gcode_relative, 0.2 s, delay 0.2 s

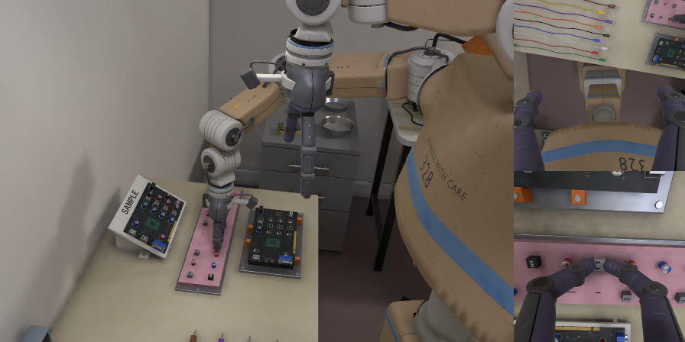R 438 -325 31, 0 0 -100, 21 98 0, 8, tips 0 -12 145, 0 12 146. L 347 8 470, 0 0 -100, 0 -100 0, 126, tips 0 75 146, 0 -74 147. Base. Camera 493 626 848, -12 -83 -54, -99 11 6

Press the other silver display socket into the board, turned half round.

T1 G91 G1 X-2.4 Y1.2 Z15.3 A0.1 B0.0 C3.3 S0.0
